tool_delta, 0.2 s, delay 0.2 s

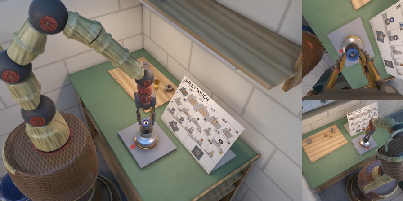R -25 921 749, 1 100 0, 99 -1 16, 45. Base. Camera 1104, 0 72 69, 100 0 0

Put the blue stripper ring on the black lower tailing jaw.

R500500527500500500492 B500500500
